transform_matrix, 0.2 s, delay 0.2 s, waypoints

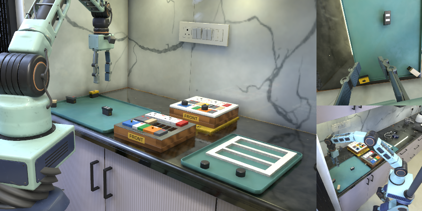R 642 15 122, -1 -1 -100, -92 40 0, 56. Base. Camera -719 -489 421, 94 18 -28, 19 -98 3
matrix: -0.403 -0.915 -0.007 0.642 -0.915 0.403 -0.006 0.015 0.008 0.005 -1.000 0.122; gripper: 0.056
base: 0.000 0.000 0.000

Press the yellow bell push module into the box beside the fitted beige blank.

matrix: -0.392 -0.920 0.000 0.707 -0.920 0.392 -0.002 0.074 0.002 -0.001 -1.000 0.122
